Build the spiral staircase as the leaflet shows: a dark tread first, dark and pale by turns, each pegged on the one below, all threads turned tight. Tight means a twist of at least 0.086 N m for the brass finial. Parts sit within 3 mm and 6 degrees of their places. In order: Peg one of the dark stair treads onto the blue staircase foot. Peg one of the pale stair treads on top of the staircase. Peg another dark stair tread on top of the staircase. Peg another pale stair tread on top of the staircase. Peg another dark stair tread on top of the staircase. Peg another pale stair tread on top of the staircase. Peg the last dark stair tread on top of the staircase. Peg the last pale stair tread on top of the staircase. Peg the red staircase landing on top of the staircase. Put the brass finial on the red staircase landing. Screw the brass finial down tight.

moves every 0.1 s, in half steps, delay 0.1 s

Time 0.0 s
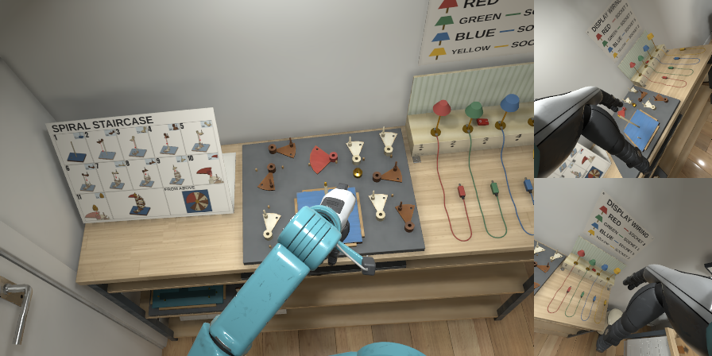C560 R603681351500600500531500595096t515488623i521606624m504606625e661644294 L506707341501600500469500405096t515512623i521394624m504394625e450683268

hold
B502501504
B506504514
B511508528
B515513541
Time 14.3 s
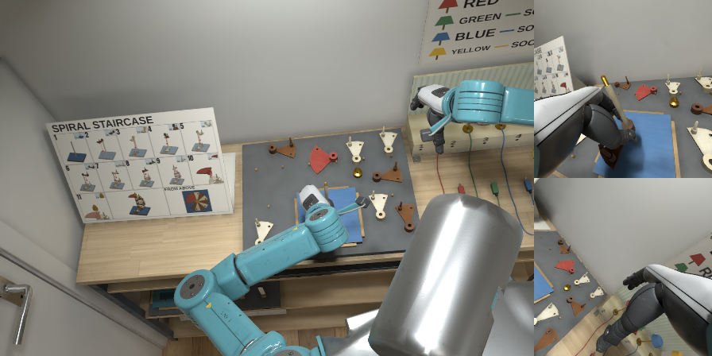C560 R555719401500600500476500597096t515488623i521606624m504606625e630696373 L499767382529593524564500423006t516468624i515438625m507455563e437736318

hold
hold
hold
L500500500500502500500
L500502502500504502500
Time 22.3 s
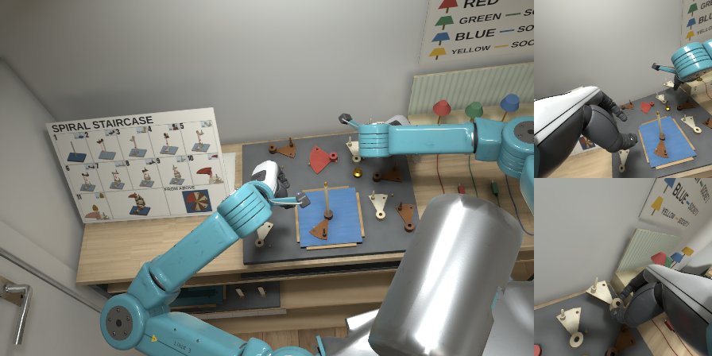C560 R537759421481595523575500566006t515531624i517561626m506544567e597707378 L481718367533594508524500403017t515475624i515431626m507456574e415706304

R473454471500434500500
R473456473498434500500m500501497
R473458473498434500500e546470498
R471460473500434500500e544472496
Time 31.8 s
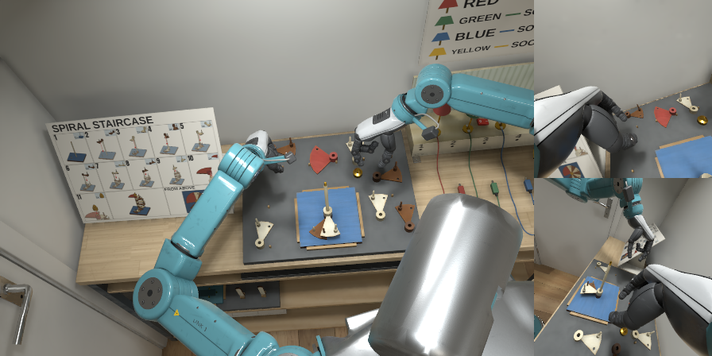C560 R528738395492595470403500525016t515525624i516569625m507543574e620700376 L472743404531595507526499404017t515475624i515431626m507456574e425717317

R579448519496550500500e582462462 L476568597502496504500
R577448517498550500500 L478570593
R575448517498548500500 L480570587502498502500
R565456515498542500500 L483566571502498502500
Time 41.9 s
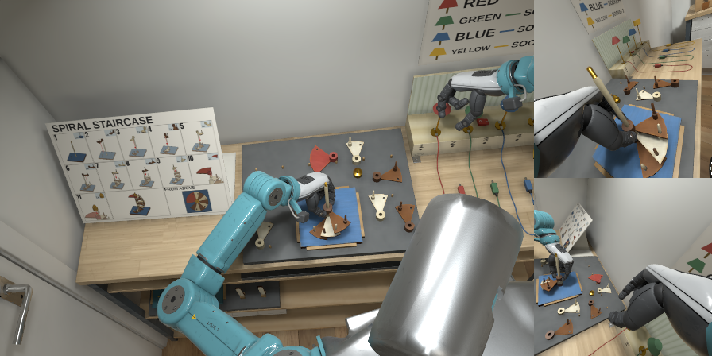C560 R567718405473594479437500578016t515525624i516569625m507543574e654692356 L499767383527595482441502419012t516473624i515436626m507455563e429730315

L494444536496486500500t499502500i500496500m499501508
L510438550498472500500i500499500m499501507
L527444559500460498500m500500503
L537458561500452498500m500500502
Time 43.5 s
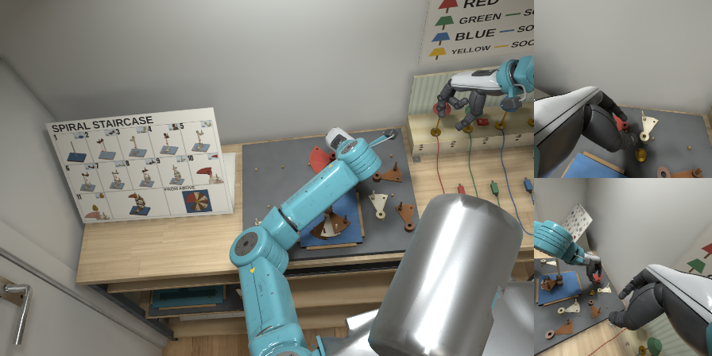C560 R567718405474594479437500577016t515525624i516569625m507543574e654692356 L518761418526592530577499436017t515475624i515431626m506457574e472730340

L517542515502458500500e567482515
L510538510502472500500e542484510
L504522504
L500508502500496500500
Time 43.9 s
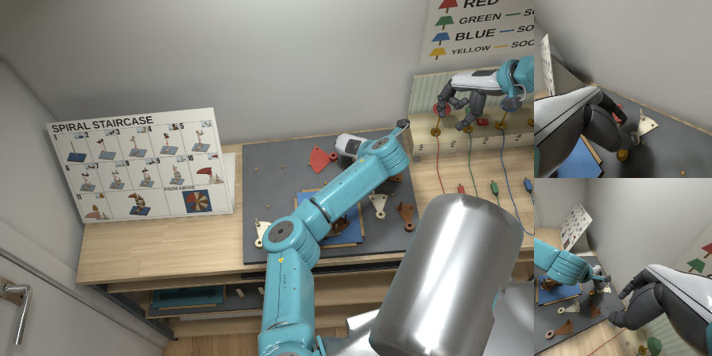C560 R567718405474594478437500577016t515525624i516569625m507543574e654692356 L521769421517591537591500459017t515475624i515431626m506457574e483727343

L500500500
hold
L500502500
L500514500e498496502
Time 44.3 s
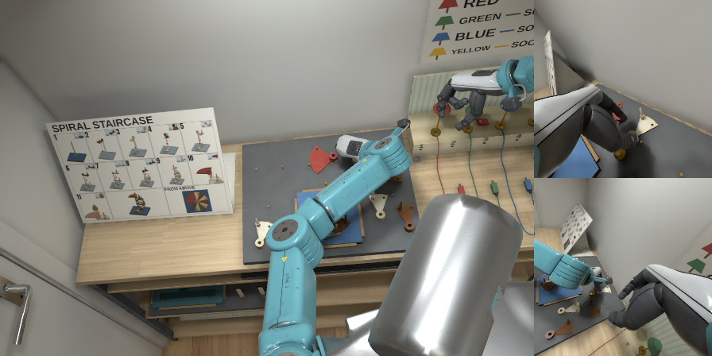C560 R567718405473594479437500577016t515525624i516569625m507543574e654692356 L521769421516591537592500460017t515475624i515431626m506457574e483727343

L500528500e500494502
L500536500e500496502
L502538498e502498500
L500534498e504502498
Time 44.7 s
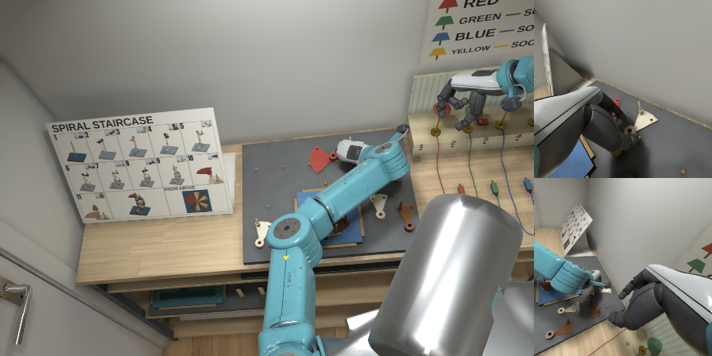C560 R567718405474594478437500577016t515525624i516569625m507543574e654692356 L521776421516591537592500460017t515475624i515431626m506457574e483727343

L500524500
L500514500
hold
hold
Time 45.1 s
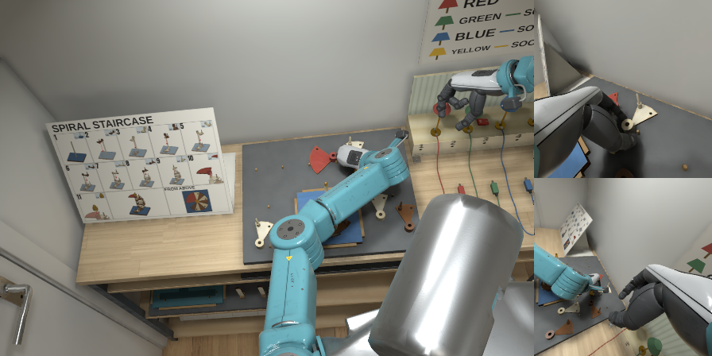C560 R567718405473594478437500577016t515525624i516569625m507543574e654691356 L521780421516591537592500460017t515475624i515431626m506457574e484727343

hold
Lt500495500i500507500
hold
Lt500495500i500507500
Lt500495500i501507500
Li501507500
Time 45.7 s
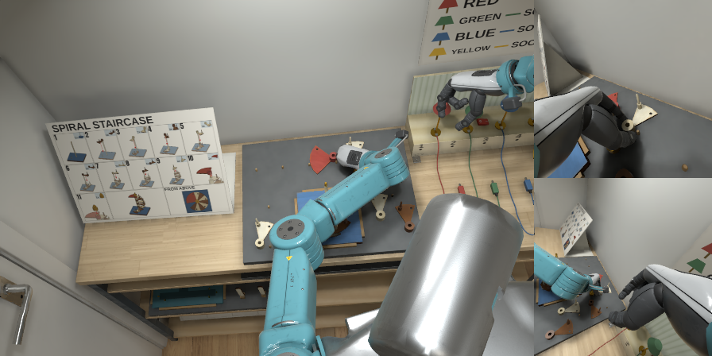C560 R567718405473594478437500577016t515525624i516569625m507543574e654691356 L521780421516591537592500460009t515471625i515437626m506457574e484727343

Lt500497499i501505498
Lt500491497i501510496m500500498
Lt501485495i502515494m500500497
L500488500t501483495
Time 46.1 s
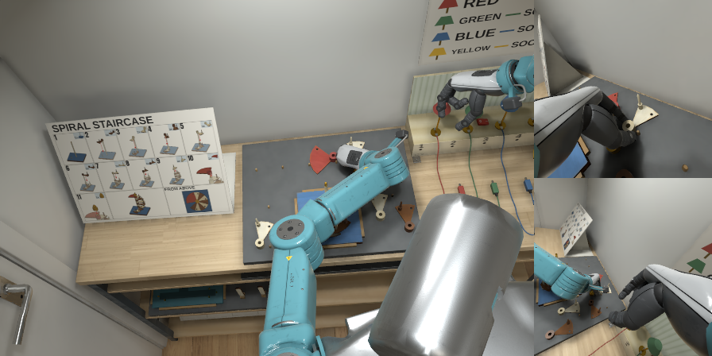C560 R567718405473594478437500577016t515525624i516569625m507543574e654691356 L521780421516591537592500460007t515470624i516440625m506457574e484727343

L500464500t502483495i503515495m500500497
L496440496500508500500t502484495m500500497e464470512
L489428484500526500500m500500497e428466509
L481428475500542500500i502516494m500500497e402470500
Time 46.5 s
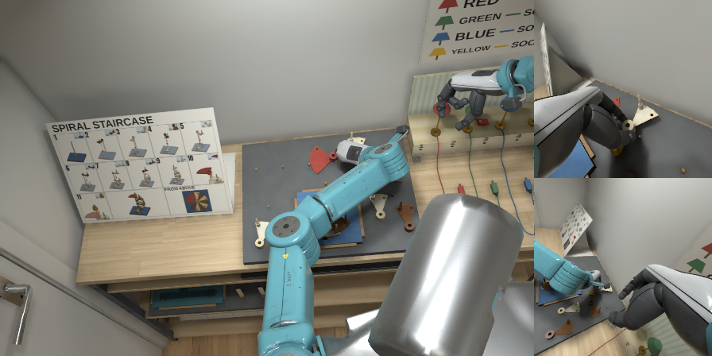C560 R568718405473594478437500577016t515525624i516569625m507543574e654692356 L520771421518591537590500456006t515469624i517439626m507457570e476722344

L477436467500552500500e393474488
L476446463498556500500m500500497e395474478
L476450463498560500500e399474470
L476454463500562500500m500500497e406474466
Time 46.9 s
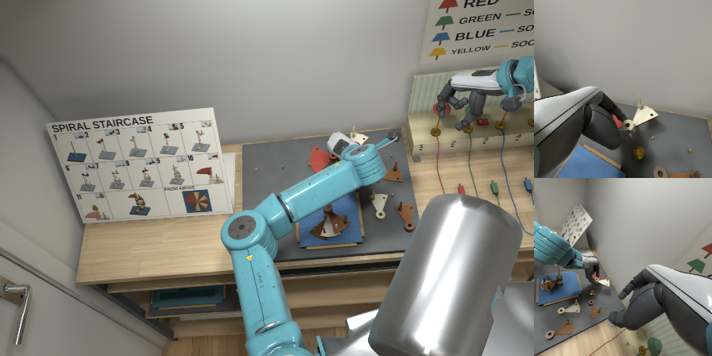C560 R567718405473594479437500577016t515525624i516569625m507543574e654692356 L516758413530591527567500426006t515469624i516440625m507457567e454717340

L476458463500562500500
L476460463498562500500
L476458463498562500500m500499498
L476460463498564498500
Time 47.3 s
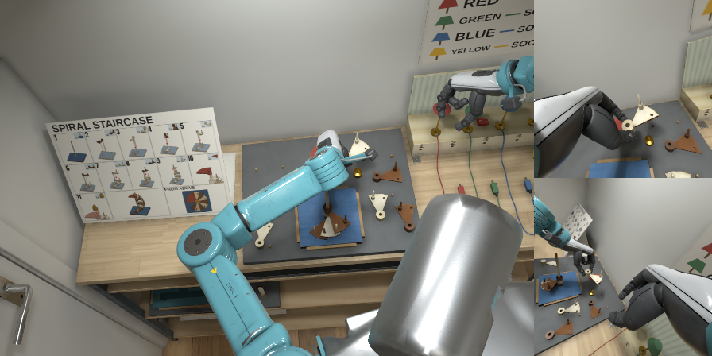C560 R567718405473594478437500577016t515525624i516569625m507543574e654692356 L511749405538592511527500404006t515469624i516440625m507457564e438711332

L476462463500564498500
L477462465500562498500
L478462465500562500500
L478462465500564500500
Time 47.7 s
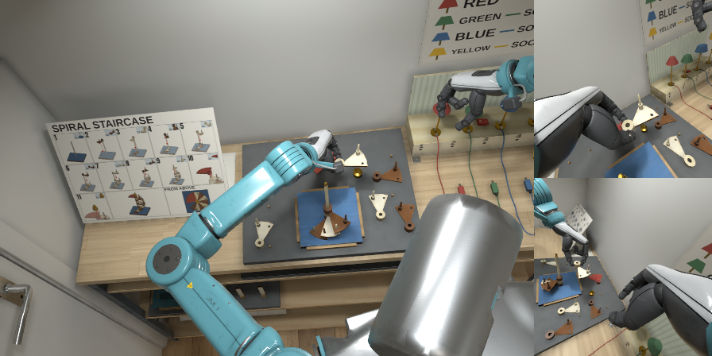C560 R567718404473594478437500577016t515525624i516569625m507543574e654692356 L506740396540592493482500402007t515469624i516440625m507456563e429707325

L478462465498564498500
L480466465498562498500
L480470465498560500500
L485480469498552500500
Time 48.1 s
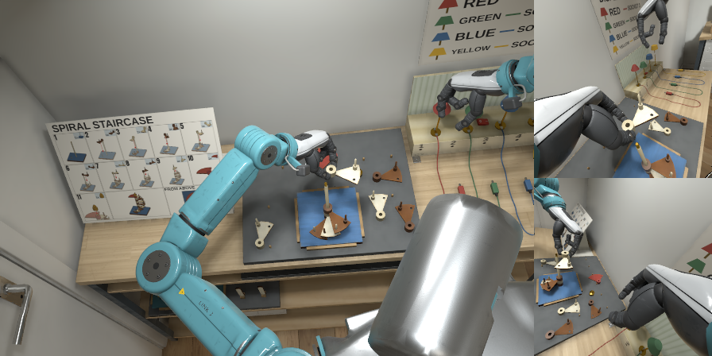C560 R567718405473594478437500577016t515525624i516569625m507543574e654692356 L502733387533592476440500420007t515469624i516440625m507456563e428705325

L489496478500538500500
L493504488500522500500
L498504494498510500500t503485496m500499500
hold
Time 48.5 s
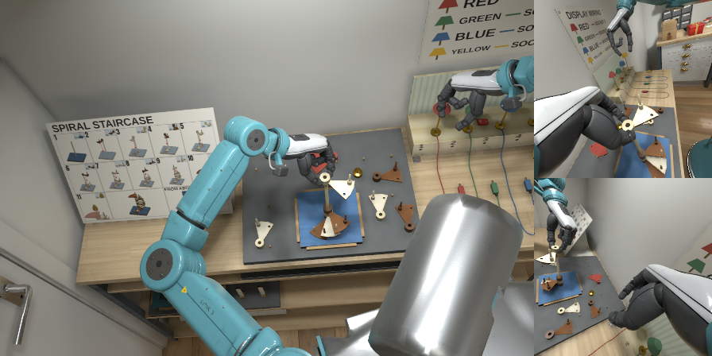C560 R567718405473594478437500577016t515525624i516569625m507543574e654692356 L499731383526592469423500436007t515469624i516440625m507456563e430706326

hold
hold
L500504502498496498500
L502508504496492496500
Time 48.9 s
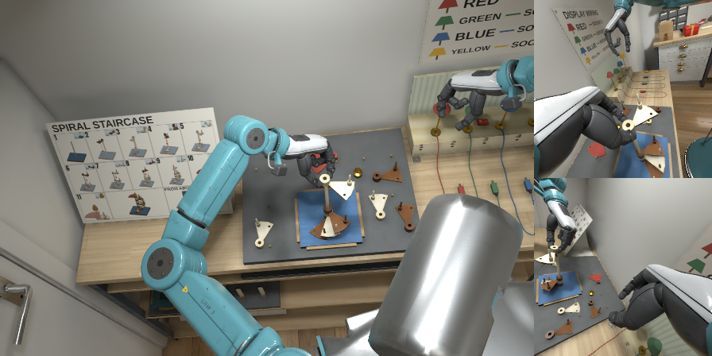C560 R567718405473594479437500577016t515525624i516569625m507543574e654692356 L500732383526591468423500437007t516470624i516440625m507455563e430707326

L502514504496494496500
L500518502e498502498
L500520500
L500518498
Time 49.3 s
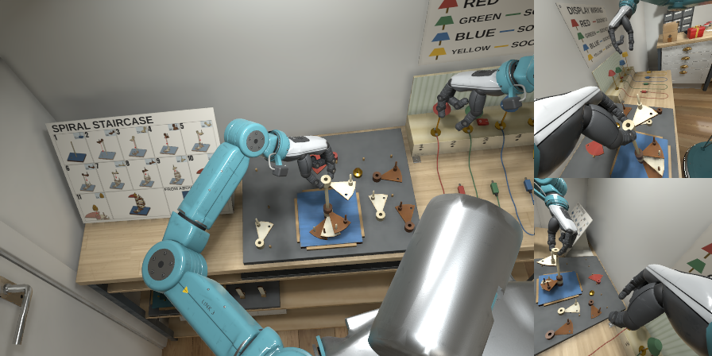C560 R567718405473594478437500577016t515525624i516569625m507543574e654692356 L500735383529590467425500434007t516470624i516440625m507455563e429708325

L500526498
L500538500
L500558500
L502572498
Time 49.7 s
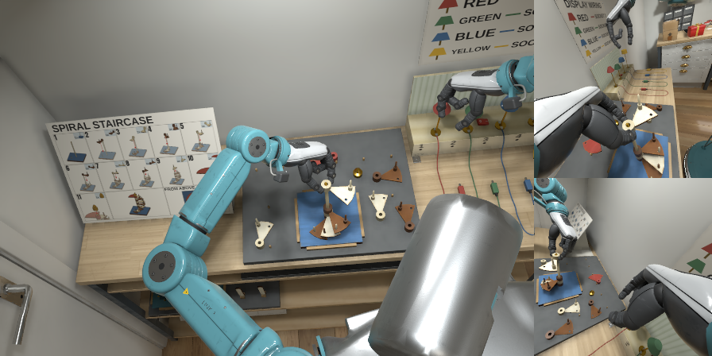C560 R567718405473594479437500577016t515525624i516569625m507543574e654692356 L500742383529590467425500434007t516470624i516440625m507455563e429712325

L502568498
L502554498
L502532498
hold
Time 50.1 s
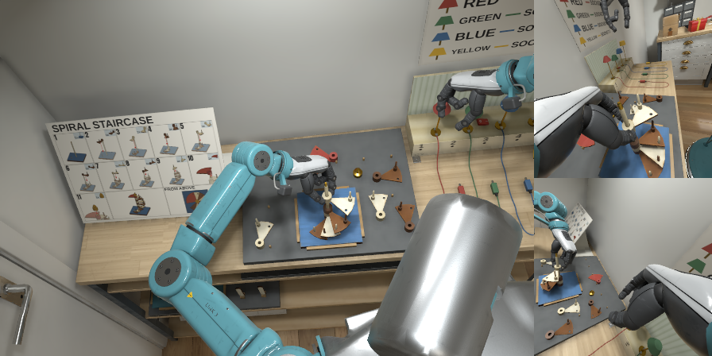C560 R567718405474594478437500577016t515525624i516569625m507543574e654692356 L500755383529590467425500434007t516470624i516440625m507455563e430717323

Lt502484495i502515495
hold
hold
L502504500500504500500
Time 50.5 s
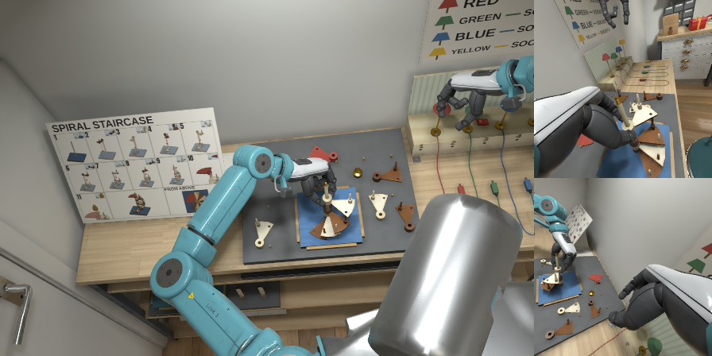C560 R567718405473594478437500577016t515525624i516569625m507543574e654692356 L500755383529590467425500434007t516469624i515440625m507455563e430718323

L502508500500508500500
L502510500
L502510500500504500500
L504508500500512500500
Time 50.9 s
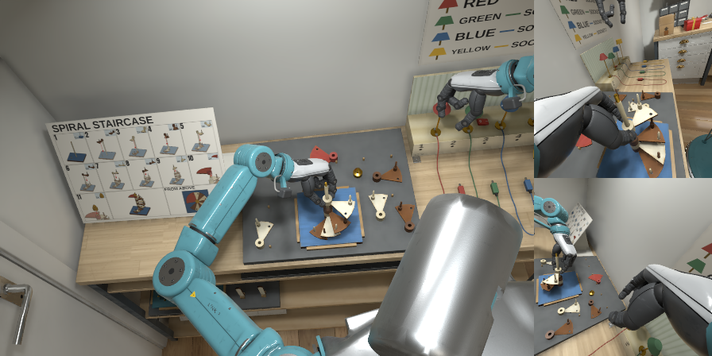C560 R567718405474594478437500577016t515525624i516569625m507543574e654692356 L500757383528590466422500437007t516469624i515440626m507455563e431719324

L504508500498520500500
L502508500498514500500
L502510500
L502512498500498500500
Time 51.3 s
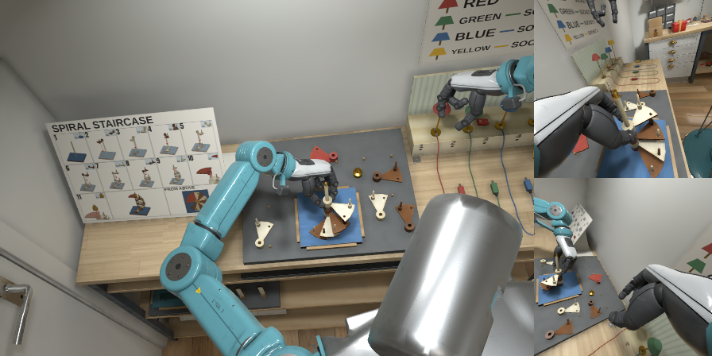C560 R567718405474594478437500577016t515525624i516569625m507543574e654692356 L500759383524590463417500445007t516469624i515440626m507455563e434719326

L500512498500494500500
L500512498500492500500e492498492
L500512500500492500500
L500512498500492500500
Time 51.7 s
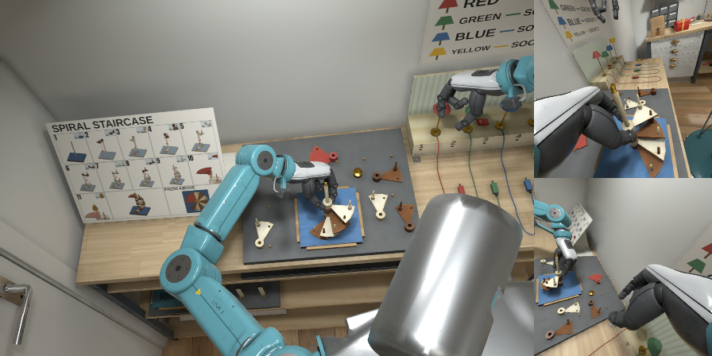C560 R567718405473594478437500577016t515525624i516569625m507543574e654692356 L500761383526590464419500441007t516469624i515440626m507455563e433720325

L500512498500494500500
L500510500500496500500
L502506500
hold
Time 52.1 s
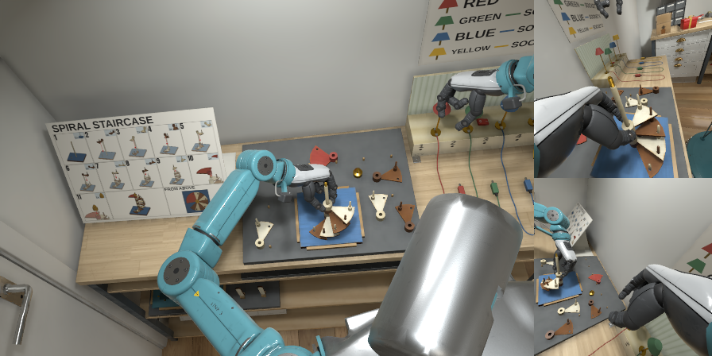C560 R567718405473594478437500577016t515525624i516569625m507543574e654692356 L500763383527590465422500438007t516469624i515440626m507455563e433721324

hold
Lt501490497i502510497
Lt500498499i500502499
Lt500501500i500499500
Lt500501500i499498500
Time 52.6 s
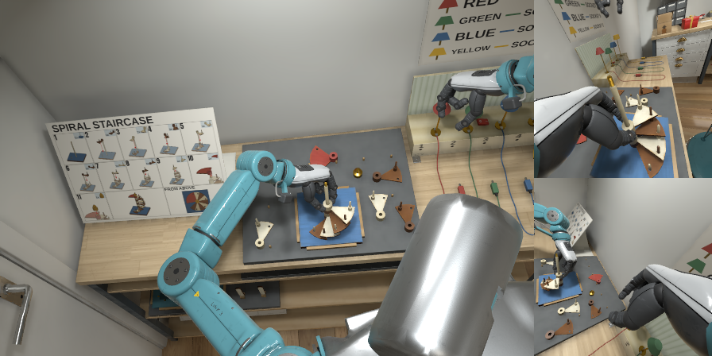C560 R567718405473594478437500577016t515525624i516569625m507543574e654692356 L500763383527590465422500438009t515471624i515439625m507455563e433721324

Lt501501500i500498500
Lt501502500i500498500
Lt500506500i500493500m500500502
Li500494500m500502506
Lt499502500m500501504
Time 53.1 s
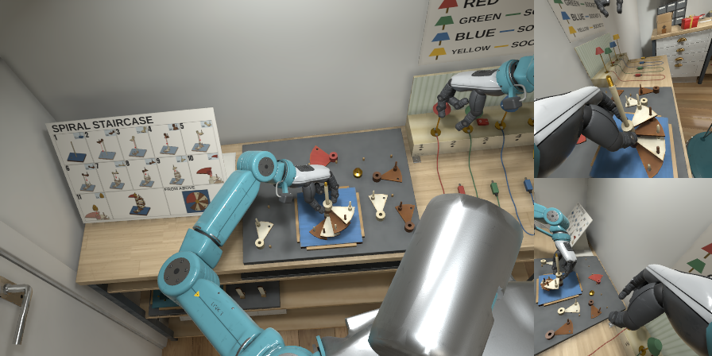C560 R567718405473594479437500577016t515525624i516569625m507543574e654692356 L500764383527590465422500438017t516476624i515432626m507455565e433721324

Lm500501508
hold
L500498500m500500502
Lm499500502
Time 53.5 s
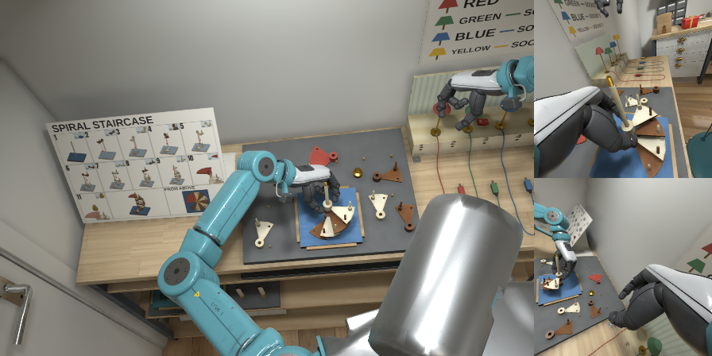C560 R567718405473594478437500577016t515525624i516569625m507543574e654692356 L500763383527590465422500438017t515476624i515431626m507456572e433721324

L498496500m499500502
R496506500 L496490502
R484524503500502500500 L491474512
R466546505498504502500e489508512 L483454517502494500500m500500501
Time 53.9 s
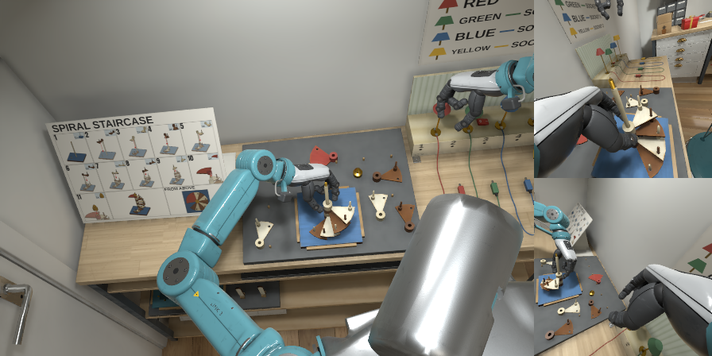C560 R567719405473594479437500578016t515525624i516569625m507543574e653692356 L500762384527590465422500438017t515476624i515431626m506457574e432720324

R450568508498508502500e479512521 L471432513502482502500
R438582509498510502500e471522527 L458418504504470504500
R432592507498510504500e459530534 L454414496504462504500
R430596507498510504500 L456414490504458504500
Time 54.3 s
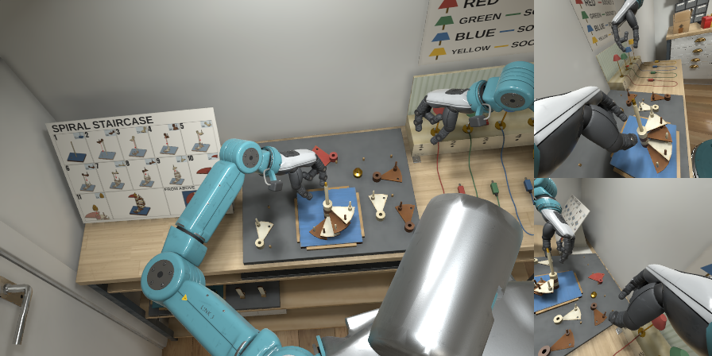C560 R553737406470593478442500581016t515525624i516569625m507543574e646696363 L491744386531591474435500424017t515476624i515431626m506457574e425711319

R430598509498510504500 L455416488504456506500
R430596509498510504500 L455418486504454506500
R436596509500510504500 L457424486502456504500
R446590506500508504500 L461432488500460504500e478456465
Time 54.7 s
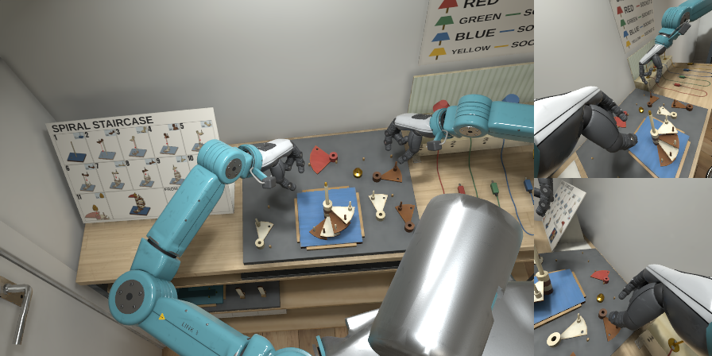C560 R539758408467592479448500585016t515525624i516569625m507543574e635706370 L482727383534593487464500407017t515476624i515431626m506457574e417701309

R464574504 L470446489500468504500
R482552503500504502500 L480462493500478504500
R494526502 L490482496500488502500
hold
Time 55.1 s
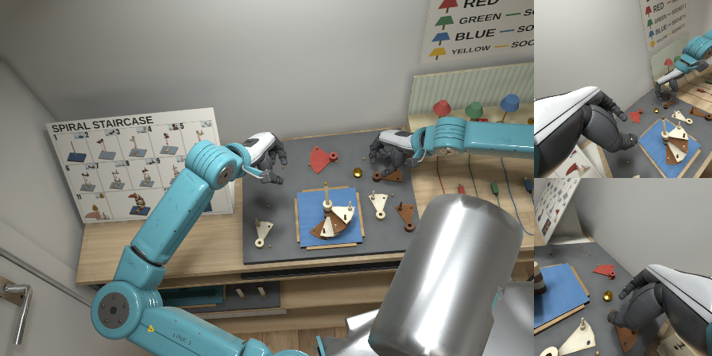C560 R534769408465591479450500587016t515525624i516569625m507543574e630713371 L477719382534594494481500402017t515476624i515431626m506457574e415696305

L500500500
hold
R500504500
R500516500
R500530500e494506500
